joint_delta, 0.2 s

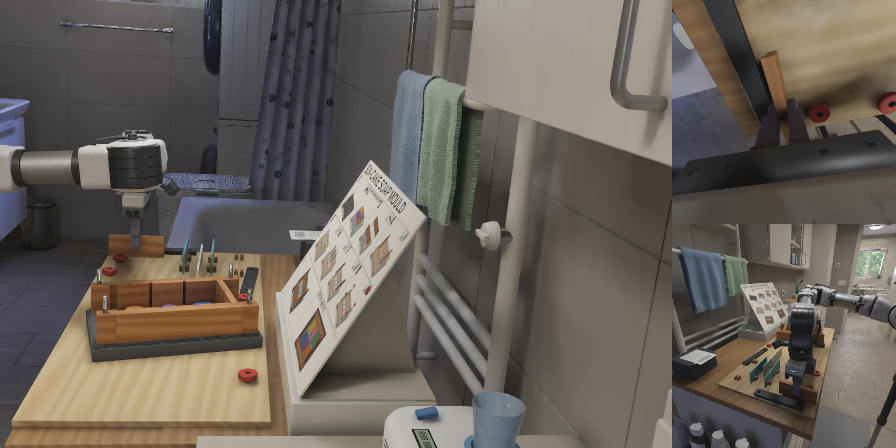R joints 18 96 -91 120 -85 86 -76, 551 284 48, 0 0 -100, -3 -100 0, 11. Torso joints 616. Camera 760 -1424 552, 14 96 -25, 99 -13 7

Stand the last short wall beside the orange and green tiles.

R501503505500505503499489
